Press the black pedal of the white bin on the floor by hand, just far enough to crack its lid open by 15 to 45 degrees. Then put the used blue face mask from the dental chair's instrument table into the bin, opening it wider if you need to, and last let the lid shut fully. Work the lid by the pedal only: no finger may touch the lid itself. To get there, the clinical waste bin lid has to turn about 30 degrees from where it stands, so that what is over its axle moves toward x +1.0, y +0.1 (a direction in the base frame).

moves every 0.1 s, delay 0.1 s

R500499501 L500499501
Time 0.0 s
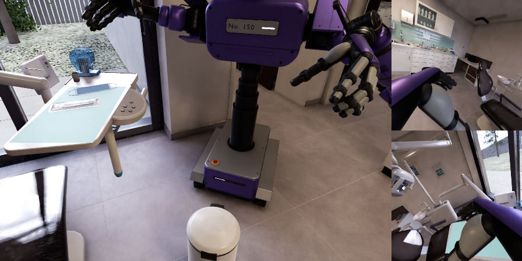C533 R422533499496553415401506509168t526482716i537682718m507683719r478684713l451681680e377534631 L588575420422560480484513598168t526518716i537318718m507317719r478316713l451319680e730617480

Ri499500500m500497500
Ri496500500m500466497r500482502l500496502
R501499502i493500499m501423474r501428488l503461511 L501499501
Ri491500499m503405433r503397448l510407492
Rm503431425r504412407l513394444
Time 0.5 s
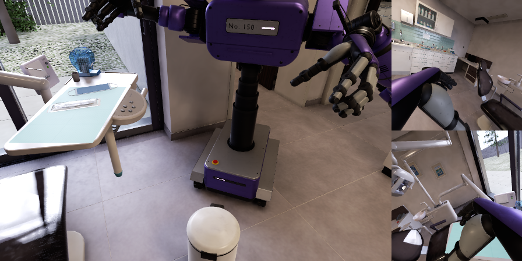C533 R422533499496553415401507509145t526482716i531682718m507624705r478634710l453656689e377534631 L588575420422560480484513598168t526518716i537318718m507317719r478316713l451319680e730617480

Rm503471446r504459419l509431421
Rl503480437
Rm501498489l500500476
Rm500500492r500500497l500503492
Rr500501498l501502495
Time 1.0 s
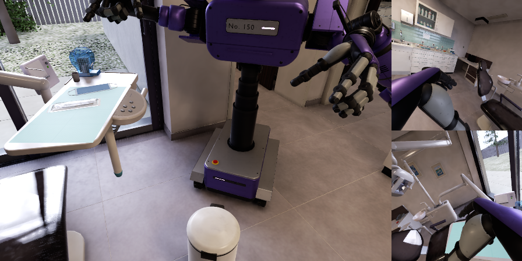C533 R422533499496553415401507509122t526481716i527682717m511576632r482570618l462567609e377534631 L588575420422560480484513598168t526518716i537318718m507317719r478316713l451319680e730617480

Rl501502495 Lt506497501i500497499m500499500
Lt553464503i502483493m500487499r500496499
Lt597412483i505457477m500468494r498479493l496494496
Lt596365448i508447465m500442480r496464485l489483488
Lt535348420i508453463m501433464r493449471l483472476
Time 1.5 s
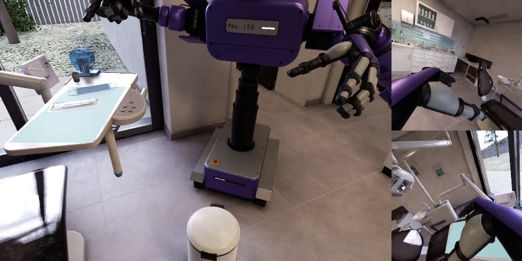C533 R422533499496553415401506509122t526481716i527682717m511576630r483571616l463569605e377534631 L588575420422560480484513598145t605463712i540289705m507294716r477303709l449318679e730617480

Lt475382429i505472474m501453470r493454467l483468470
Lt469439461i502486485m501476480l489479478
Lt480481490i500494494m500497497r499495495l496494493
Lt497509508i490527523m499532523r501516514l498497496
Lt489532520i484585545m498616535r504581536l502531521
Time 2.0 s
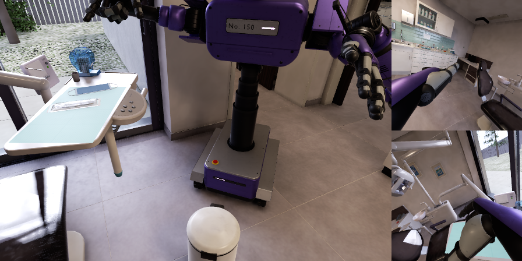C533 R422533499496553415401507509122t526481716i527682717m511576630r483571616l463569605e377534631 L588575420422560480484513598047t604324636i544260683m507242688r470257680l432292657e730617480

Lt473557520i485638540m501673482r509652501l515599520
Lt452573506i494624517m504646431r511653436l527637474
Lt448567491i501571498m502571424r509592408l525605432
Lt463544490i500520496l517541434
Lt482517491l506505470
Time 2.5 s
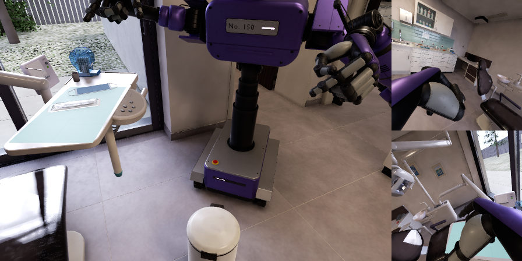C533 R422533499496553415401507509122t526481716i527682717m511576630r483571616l463569605e377534631 L588574420422560481485512598000t551410649i530406721m510423642r482430627l460433625e731616480

Lt494504495i499503499m501501490r500500494l501501490
Lt497502499i500505499m500501496l500499493
Lt497503498i501506498m500501496
Rt500501500i500496501 Lt497503498i501505498m500499497
R500500502500499501500t500509501i500484502 L499502502499501499500m500500497
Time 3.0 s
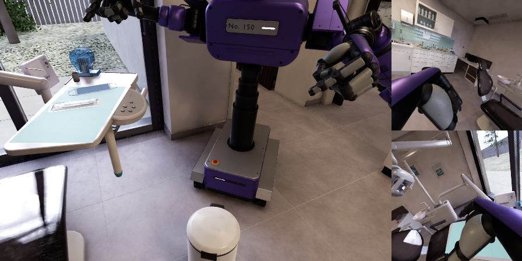C533 R422533499496553415401506509122t526481716i527682717m511576630r483571616l463569605e377534631 L588575420422560480484513598000t538421642i530414718m510425634r483430616l461432605e730617480

R498501502501498502500t500512502i500482502 L498507502497503498500i500502500m500499497
R495503504501496503500t500516501i500485501 L495517503494505497500
R492506505502494505500t500513500i500488500 L492527504491508495500
R489508506503492507500t500510500i500488500 L489536506488510493500
R487508506503491507500t500511500i500489500 L488540508487511493500
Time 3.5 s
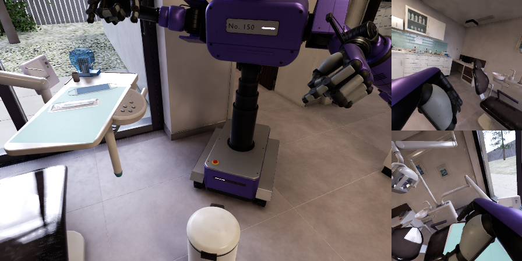C533 R420536500498556417400500502090t527501718i527658720m511576630r483571616l463569605e377537637 L585584421425563481496524597000t536423640i530417718m510424630r483430616l461432604e734619485

R486508506502491507500t500512500i500488500 L488542512487511493500e515514527
R485508506502491508500t500511500i500488500 L489542515487511493500e515511526
R485509507502491508500t500510500i500489500 L489543519487511493500e513510525
R485510508502492507500t500510500i500488500 L490543521487511493500e511509523
R486510510502492507500t500510500i500488497 L490542523487511493500e510507520
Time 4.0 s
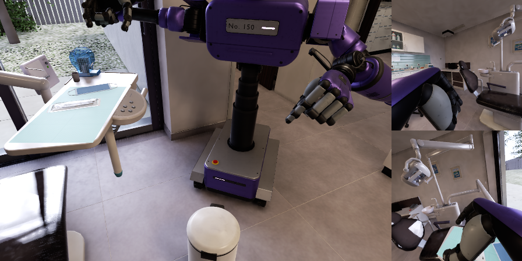C533 R412541502504562422402486484065t527516718i527640720m511576630r483571616l463569605e377546656 L579607428431570480522546586000t536423640i530417718m510424630r483430616l461432604e745623499

R487511511502492508500t500510500i500488491 L490541524488511493500
R487512511502491508500t500510500i501489484 L490540524488511492500
R488514512502491507500t500510498i502489482 L490541523488512492500
R489515513502492507500t500510492i502490488 L490541521488512492500
R490515515502492507500t501510485i502490494 L489542519489512492500
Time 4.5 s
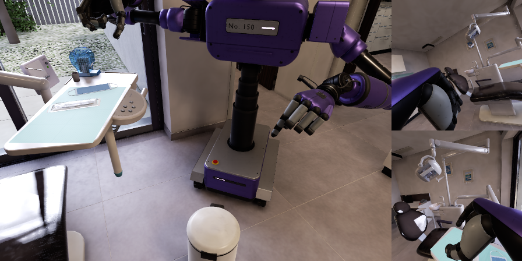C533 R405550508508568428411473464036t527534715i529618699m511576630r483571616l463569605e383555679 L573631440438574475548561563000t536423640i530417718m510424630r483430616l461432604e752625509

R491515515502492507500t501509483i501491499 L489542518489512492500
R491516515502492507500t501511485i501488499 L489543518488512492500
R494517515503491507500t501510492i500495500 L489542518488513492500
R496517516503491507500t501509497i500495500 L490542518489513492500
R496516516502492507500t501506499i500497500e508506516 L490542517489512491500
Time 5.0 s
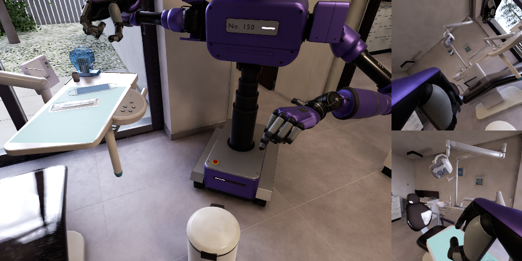C533 R402558515510574433421465450016t529549696i530607698m511576630r483571616l463569605e389559693 L568651448443576470567565537000t536423640i530417718m510424630r483430616l461432604e751626510

R497517517503492507500t500505500e507507515 L489542518489512491500
R497517517503491507500 L489542518488512492500
R498517516503491507500t500503500i500499500 L489542517488513492500
R498516516503491507500t501507498i502494497m499500498r500500498l500500498 L490543518489513491500
R497516515503492507500t500503500i501499500m499500500r500500499l500499500 L489542517489513491500
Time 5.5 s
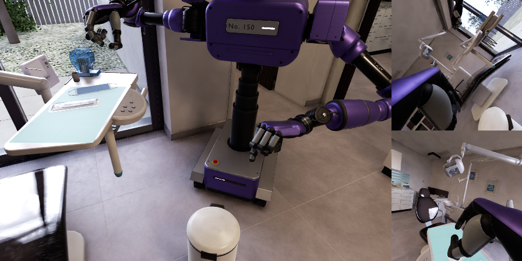C533 R401568523509579440437458435008t529556696i531605698m511576630r483571616l463569605e397563707 L562673456448576462581558506000t536423640i530417718m510424630r483430616l461432604e748627506

R496515514503492507500t500504500 L489542518489513491500
R495515513503491507500t500505499i501494498m500501499r500500498l501500498 L490542519489513491500
R493514512504491507500t500502500i500501500m499501501r500500501l501500500 L490542518490513491500
R492514511504491507500t501505498i501495497m500500498r500500499l501501498e497499497 L489542518490513491500e476493468
R492513511503491507500t500498501i500504502m499500502r500500502l500500501 L489543518489513491500e474494467
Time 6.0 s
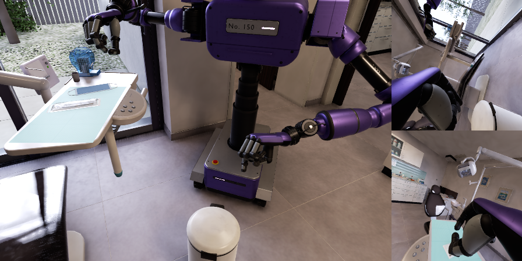C533 R398577530506584447455455423000t529562695i532601697m510576629r483570614l463568603e404563716 L556696464451574455587542475000t536423640i530417718m510424630r483430616l461432604e740628498

R492513511503492507500l500500501 L489543518489513491500
R491514512504492506500 L490544517490512491500
R492514511504491507500 L491544515492511492500
R492514511504491507500 L492547511494509493500
R492513511503492507500 L493550505497506496500
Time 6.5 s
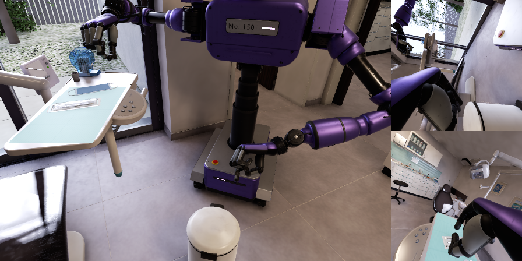C533 R394585535503588453476455414003t529561695i533603698m509576630r483570616l462568604e407564719 L551719472451570448584522451000t536423640i530417718m510424630r483430616l461432604e728631490

R493513511503492507500 L495552501
R493513510504492506500 L496552499501501499500
R494510508504494505500 L497541498
R496507506503496503500 L498529499
R498503504501498502500 L500514500
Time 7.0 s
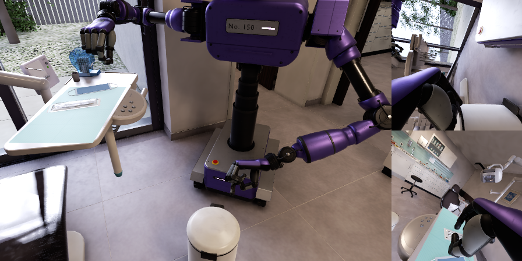C533 R390592540498591459493459409003t529561695i533603698m509576630r483570616l462568604e408564721 L548744471451570448583519447000t536423640i530417718m510424630r483430616l461432604e719642494

L500505500
hold
R501499502m499500500
hold
hold
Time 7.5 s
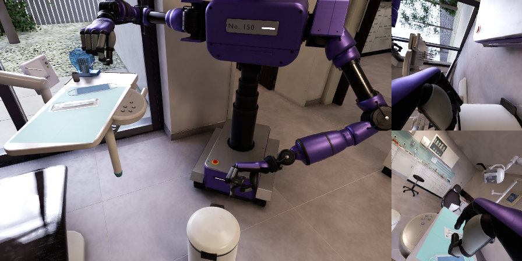C533 R390593541497591459495459409003t529560696i533603698m509576630r483570616l462568604e409564721 L548747471452571448583518447000t536423640i530417718m510424630r483430616l461432604e718644495

L500499501
R500498502 L500498501
Rm499500500
hold
hold
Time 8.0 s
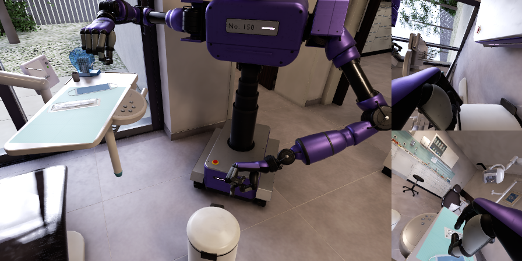C533 R390593541497591459495459409003t529560696i533603698m508576630r483570616l462568604e409564721 L548747471452571448583518447000t536423640i530417718m510424630r483430616l461432604e718644495

R500503505502500500500i501500500m499500500
R499508509505500500500
R497516514509500499500m499500500
R496523518513500499500m499500500e484493481
R496528522516499500500e482492478
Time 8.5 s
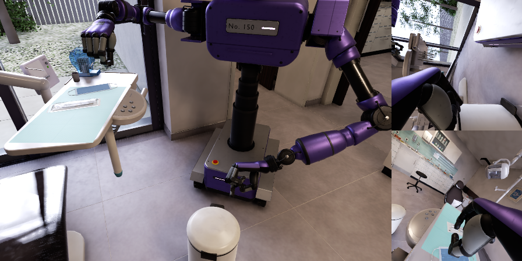C533 R389600547499596470494470405003t529560696i534603698m507576630r483570616l462568604e408562721 L548747471452571449583518447000t536423640i530417718m510424630r483430616l461432604e718644495

R495529523517499500500e481492478
R495529523517500500500
R496527521515500500500i501500500m499500500
R497520516512500500500
R498512510508500501500
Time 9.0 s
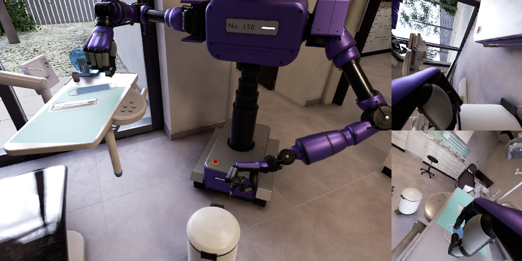C533 R388614558501600494495494400003t529560696i535603698m506576630r483570616l462568604e405559717 L548747471452571449583518447000t536423640i530417718m510424630r483430616l461432604e718644495

R499504506505500501500
hold
R500499501
hold
hold
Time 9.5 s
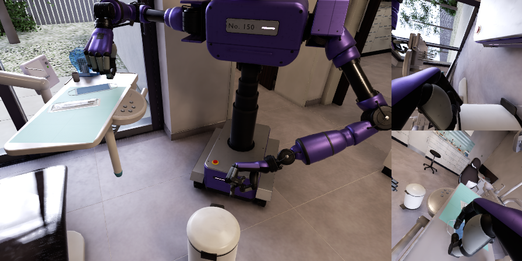C533 R387616561500600500495500400003t529560696i535603698m506576630r483570616l462568604e403558715 L548747471452571448583518447000t536423640i530417718m510424630r483430616l461432604e718644495

hold
R500502501
R500506501
R500511501
R500514501
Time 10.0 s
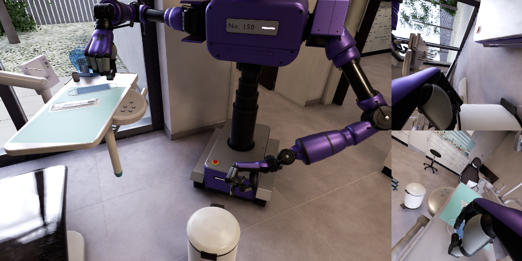C533 R387618560500600500495500400003t529560696i535603698m506576630r483570616l462568604e403558715 L548747471452571449583518447000t536423640i530417718m510424630r483430616l461432604e718644495

R501514501
R501513501m499500500
R500510501
R500508502e492502489
R500505502
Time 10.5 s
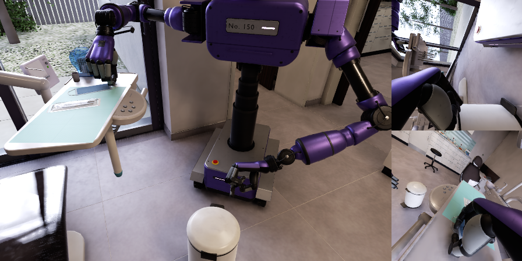C533 R387625560500600500495500400003t529560696i535603698m505576630r483570616l462568604e403557715 L548747471452571449583518447000t536423640i530417718m510424630r483430616l461432604e718644495

R500505502i499501501
hold
Ri498502502
Ri498503502m499500500
hold
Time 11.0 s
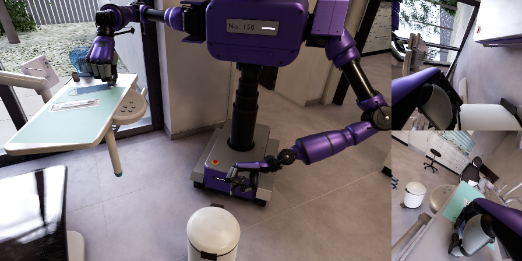C533 R387626560500600500495500400002t529561695i535602697m505576630r483570616l462568604e404558716 L548747471452571449583518447000t536423640i530417718m510424630r483430616l461432604e718644495

Rt500500501i498503503m498500500
R499503502i497504503
R499502502t500504501i499500503m500500501
R499502502t500505500i500498501m502501501
Rt500505500i500497501m503501501
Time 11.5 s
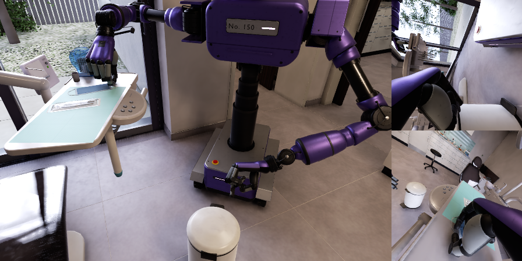C533 R387625560500600500495500400000t529563696i535602697m505575629r483570616l462568604e404558716 L548747471452571449583518447000t536423640i530417718m510424630r483430616l461432604e718644495

Rt500504500i499496501
Rt500503500m502500500
Rt500503500i499497501
Rt500504500i499497501m501500500
Rt500504500i499497501m501501501
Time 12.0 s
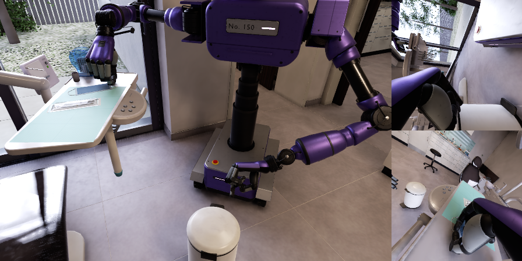C533 R387625560500600500495500400000t530568696i534596697m509576629r483570616l462568604e404558716 L548747471452571449583518447000t536423640i530417718m510424630r483430616l461432604e718644495

Rt500504500i499497501
Rt500500499i499501501
Rt500503499i499499500m501500498r500500499l501500499
Rt500505498i499497499m501499494r500500495l501501496
Ri500496499l501501495
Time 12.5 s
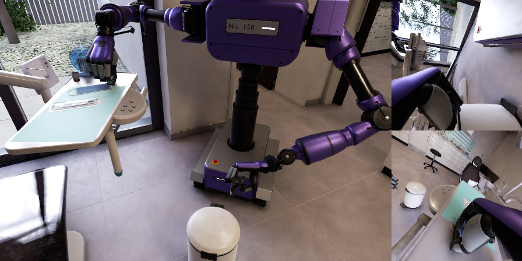C533 R387625560500600500495500400000t529571696i533594697m510576629r483570615l463568604e404558716 L548747471452571449583518447000t536423640i530417718m510424630r483430616l461432604e718644495

Rt501503499i500498500m501500494r500500495l501501495
Rm500500494r500500495l501501496
Rm500500495r500501495l500501496
Rm500501496l500501497
Rr499502497l500501498
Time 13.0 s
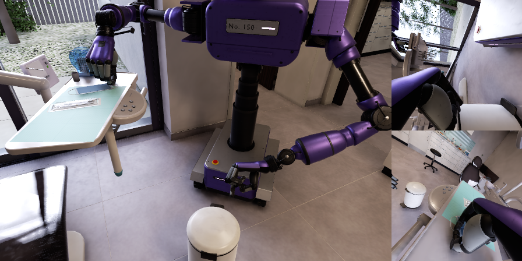C533 R387625560500600500495500400000t530572695i533593696m511576619r483571607l463570596e404558716 L548747471452571448583518447000t536423640i530417718m510424630r483430616l461432604e718644495

R500500502
R500498502
R500495502
R500491502
R500487501t500503499
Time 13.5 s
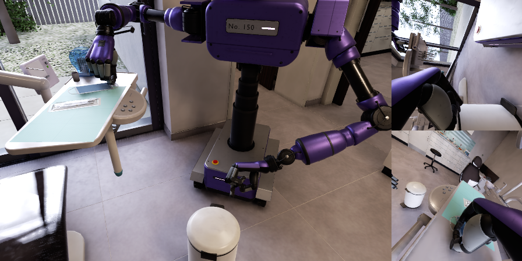C533 R387624560500600500495500400000t530573695i532593697m511577618r482572605l462571595e404558716 L548747471452571448583518447000t536423640i530417718m510424630r483430616l461432604e718644495

R500484501i500498500
R500478500i500498499
R501472498499500500500t500503499i500497499m500500499r500501499
R500466491497501500500t500504498i500496498m500500498r500502498l501500498e485502480
R500464483495502499500m500501496r500502497l501501497e482504475
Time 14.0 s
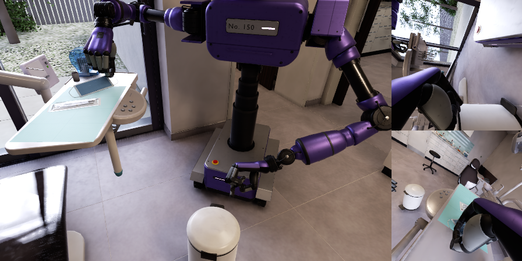C533 R387613559500600498494498400000t529573696i532593697m511577617r483572604l462571595e403558715 L548747471452571448583518447000t536423640i530417718m510424630r483430616l461432604e718644495

R499465473492502499500t501505498i501495498m500501496r500501496l500501496
R500467466489503500500m500501496r499501496l500501497
R500467464488504500500m500501496r499502497l500501497
R500470467488504500500
R500478475490503500500
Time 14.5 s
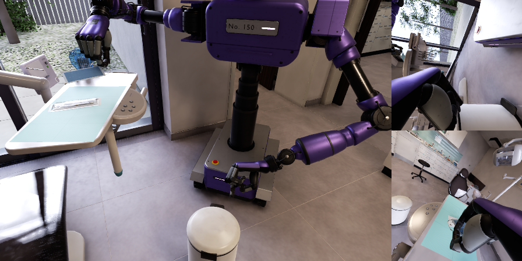C533 R386595542500598482488483402000t529573696i532592697m512579611r482575599l461573590e398559709 L548747471452571449583518447000t536423640i530417718m510424630r483430616l461432604e718644495

R501486485493502500500
R500493493495501500500t500506498m500500499r500501499
R500497499
hold
hold
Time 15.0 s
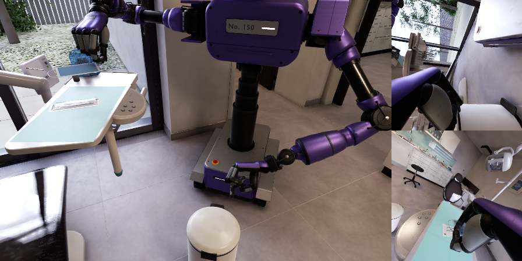C533 R386590536499597475486475404000t529574696i532592698m512579610r482576598l461573589e396559706 L548747471452571449583518447000t536423640i530417718m510424630r483430616l461432604e718644495

R507497498
R515495494499501499500
R528490488499502497500
R538486484499502496500e480500466
R545483481499503496500
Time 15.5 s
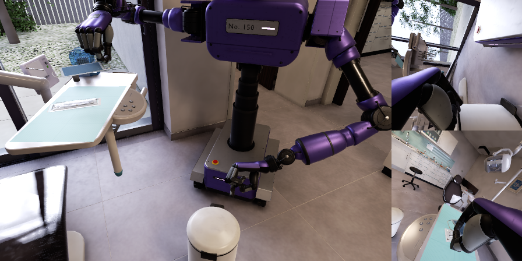C533 R394587532502596473483474405000t529574696i532592697m512579609r482576598l461573589e395558704 L548747471452571448583518447000t536423640i530417718m510424630r483430616l461432604e718644495

R549481479499503496500
R551482479499502496500t501504498m500500501r500499500l501500501
R550482478499502496500t500503498i500497498m500499504r500499502l501499502
R549482478499502495500m500499505r500498504l502498504
R549482478499502495500m500499505
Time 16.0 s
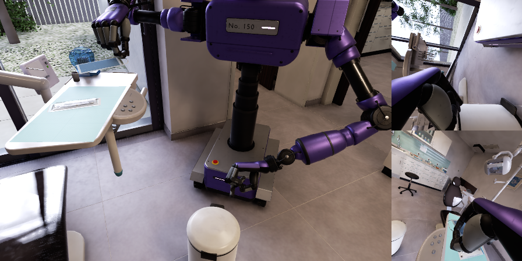C533 R419578519507595471474474407000t529574696i532592697m512578612r482574600l462572590e386556687 L548747471452571448583518447000t536423640i530417718m510424630r483430616l461432604e718644495

R550482479499501495500
R549482479498502495500i501496499m499500503r500499502l501500502
R549483479498502495500
R549485478499502494500e492487432
R549491477499502494500t501504498m500500501e495488432
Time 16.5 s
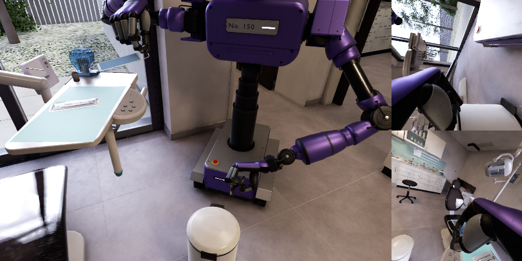C533 R445569506514594468466474410000t529574696i533591697m511577616r483573604l463571594e377551659 L548747471452571448583518447000t536423640i530417718m510424630r483430616l461432604e718644495

R549498476498503493500t501505498i500496498m500500499r500501499l500500499e499490434
R548507475498504492500m500500498r500501497l500501498e502495435
R546512474498504492500t501506498i501495498m500501496r499501496l500501497e504499437
R546514473497505491500m500501496r499501496l501501497e507502436
R546515474497505491500t501506497
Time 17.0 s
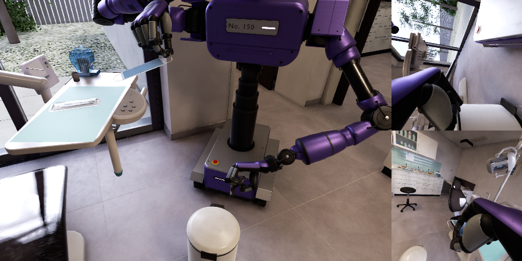C533 R471571491524590464455477414000t529574696i532591698m511578614r482574601l462572592e376545626 L548747471452571449583518447000t536423640i530417718m510424630r483430616l461432604e718644495

R547515474497505491500m500500498r500501498l501501498
R547516475497505492500e519510434
R548516475497505492500e523510435
R548515475498505491500e526514437
R547515474498506491500e527518439
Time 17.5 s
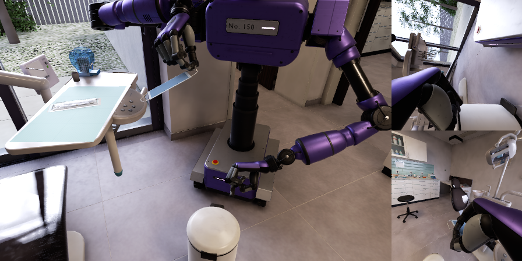C533 R496579475534584457443482420000t529574696i533591698m511578611r482574599l462573590e383546593 L548747471452571448583518447000t536423640i530417718m510424630r483430616l461432604e718644495

R546516474498506491500e531519442
R547516474497505492500e533522446
R547515475497505492500e536524449
R547516474497506491500e539527451
R547516473497506491500e538527456
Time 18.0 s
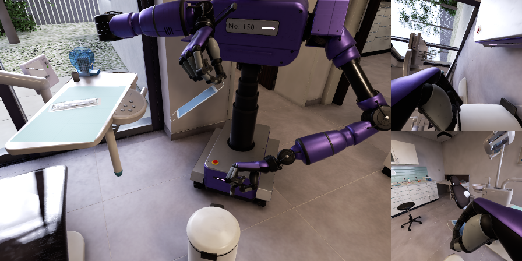C533 R523588458542575449431490429000t529574696i533591698m511578611r482574599l462573590e404555555 L548747471452571448583518447000t536423640i530417718m510424630r483430616l461432604e718644495

R546516474497506491500e540527460
R546516475497506491500e541528464
R547515474497506491500e542529467
R547516474497506491500e544529470
R546516474497506491500e545529473
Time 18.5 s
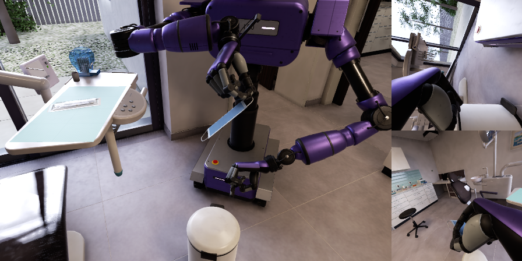C533 R546595444547566442423498436000t529574696i533591698m511578611r482574599l462573590e422564538 L548747471452571448583518447000t536423640i530417718m510424630r483430616l461432604e718644495

R546516474497506491500e546528476
R546516474497506491500t500504498i500496498m500500501r500500501l501499501e545529480
R546516474497506491500m500500503r500499502l501499503e546529483
R546516474497506491500m500499504r500499503e547527485
R546516474497506491500t501504498m500499504r500499503l501499503e547527488
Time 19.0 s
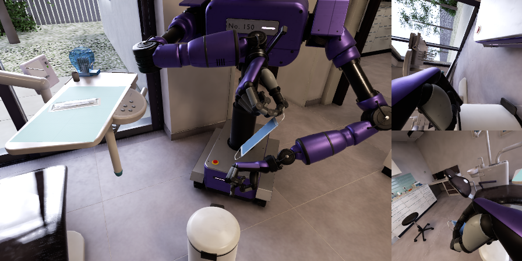C533 R573604426550556433416510446000t529574696i532591698m511577613r483573601l462572592e454578521 L548747471452571448583518447000t536423640i530417718m510424630r483430616l461432604e718644495

R546516474497506491500e547527491
R545516475497506491500e548526493
R543516476497505492500m500500502r500500501l501500501e546523495
R539515478497505493500e542521498
R528510483497504494500e531515500
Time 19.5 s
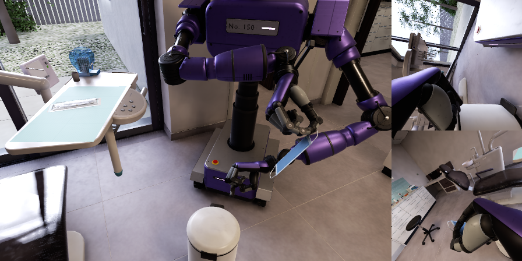C533 R595611413550546427414520454000t529574696i532591698m511576616r483573604l462571594e476586516 L548747471452571449583518447000t536423640i530417718m510424630r483430616l461432604e718644495

R518506490498502496500
R506502496
R500501499
hold
hold
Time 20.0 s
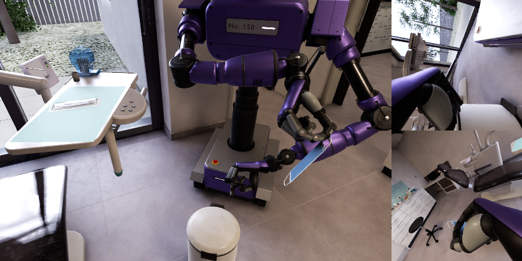C533 R602613408549542424413523456000t529574696i532591698m511576616r483573604l462571594e487590515 L548747471452571448583518447000t536423640i530417718m510424630r483430616l461432604e718644495

hold
hold
hold
R500499500
hold
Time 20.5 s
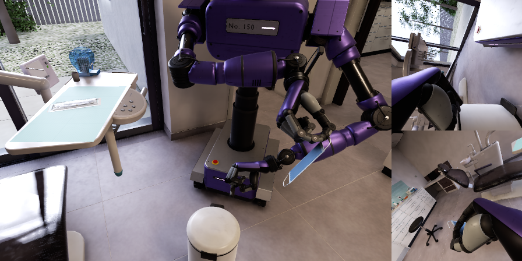C533 R602613408550542424413523456000t529574696i532591698m511576616r483573604l462571594e487590515 L548747471452571449583518447000t536423640i530417718m510424630r483430616l461432604e718644495

R500499501
R500499501500501500500
hold
R501501501 L501501501
R500505501e497509500 L501505502e495505495
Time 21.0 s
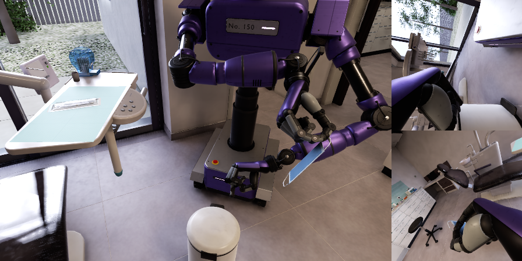C533 R601613408549542424413523457000t529574696i532591698m511576616r483573604l462571594e487590515 L548747471452571449583518447000t536423640i530417718m510424630r483430616l461432604e718644495

R500511501e496515499 L501511502e495511494
R500518501e496522498 L501517502e495518495
R500521500500500499500e496527498 L500520501500500500500e495523497
R500524501e497531498 L500524502e494525497
R500527501e497533499 L500527501e494527498
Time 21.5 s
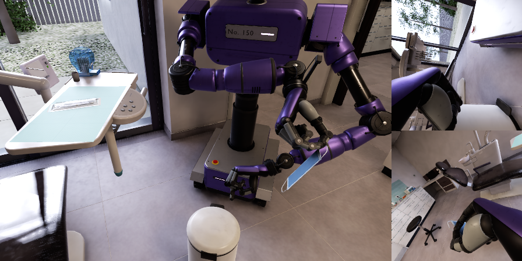C533 R601622408549543424413524457000t529574696i532591698m511576616r483573604l462571594e487597514 L548755472452571449583518447000t536423640i530417718m510424630r483430616l461432604e718651495

R501524501e497531498 L501524501e495525497
R501520501e498528497 L500521502e496524496
R500518501500500500500e498527497 L500519501500500500500e496523496
R500521501e498528497 L500521501e496523496
R501520501e498528497 L501520500e496523495
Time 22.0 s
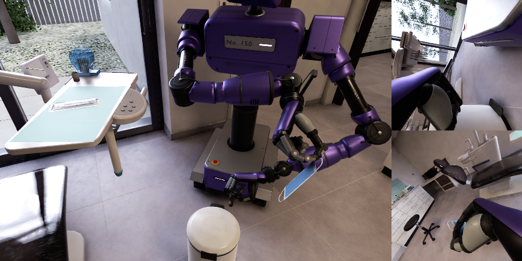C533 R601635408549543424413524457000t529574696i532591698m511576616r483573604l462571594e486612513 L548768473452572449583518447000t536423640i530417718m510424630r483430616l461432604e718664495

R501520501e498529497 L501521501e496523495
R500521501e498529497 L500521501e496524496
R500521500e497528497 L499520501e496524496
R500520500e497528497 L500520500e496523495
R501518501e498527497 L500518500e497522495
